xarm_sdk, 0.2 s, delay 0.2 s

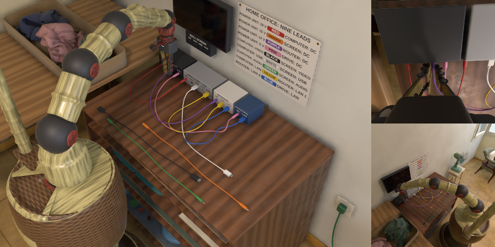R 746 305 742, -2 -1 -100, -1 -100 1, 9. Base. Camera -301 -990 2063, 46 53 -71, 73 -68 -2
arm.set_servo_cartesian([746.4, 305.0, 742.4, 179.3, 0.9, -0.4])
arm.set_gripper_position(60)
base.move(0.0, 0.0, 0.0)

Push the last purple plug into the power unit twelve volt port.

arm.set_servo_cartesian([756.1, 305.9, 743.2, 179.5, 0.2, -0.3])
arm.set_gripper_position(31)
base.move(0.1, 0.0, 0.0)
